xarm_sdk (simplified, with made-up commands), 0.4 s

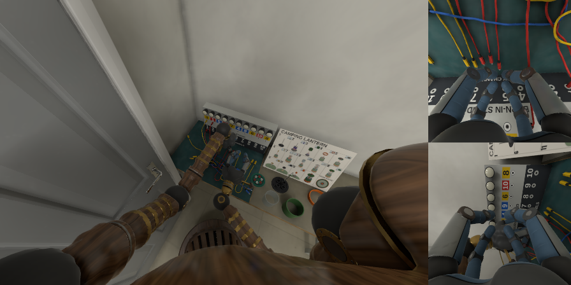R 493 -247 216, 81 -59 0, 42 57 -71, 36, tips 0 -28 179, 27 0 179, 0 28 179, -28 0 179. L 681 -225 83, 28 -23 -93, -5 97 -26, 20, tips 0 20 179, 20 0 179, 0 -20 179, -19 0 179. Base. Head -10 54. Camera 106 -15 945, 57 -11 -81, -18 -98 0
right.set_servo_cartesian([492.8, -246.8, 215.7, -89.9, 44.8, -126.2])
right.set_gripper_position(156)
right.move_thumb(0.0, -27.9, 178.8)
right.move_index(27.3, 0.1, 179.1)
right.move_middle(-0.3, 27.5, 178.5)
right.move_ring(-27.8, -0.3, 178.9)
left.set_servo_cartesian([680.6, -224.9, 83.4, -164.5, 15.2, -173.1])
left.set_gripper_position(86)
left.move_thumb(0.0, 19.9, 179.0)
left.move_index(20.0, 0.2, 178.8)
left.move_middle(-0.3, -19.6, 178.9)
left.move_ring(-19.4, 0.2, 179.1)
base.move(0.0, 0.0, 0.0)
head.move(-10.5, 54.3)

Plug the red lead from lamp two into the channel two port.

right.set_servo_cartesian([492.7, -246.9, 215.6, -89.9, 44.8, -126.2])
right.move_thumb(0.0, -27.5, 178.7)
right.move_index(27.2, 0.2, 179.1)
right.move_middle(-0.3, 27.7, 178.5)
right.move_ring(-27.9, -0.3, 178.8)
left.set_servo_cartesian([680.9, -224.5, 72.1, -164.3, 15.4, -173.0])
left.move_thumb(0.0, 19.8, 179.0)
left.move_index(19.6, 0.1, 178.6)
left.move_middle(-0.3, -19.5, 178.9)
left.move_ring(-19.6, -0.5, 178.4)
base.move(0.1, -0.1, 0.0)
head.move(-10.4, 54.2)
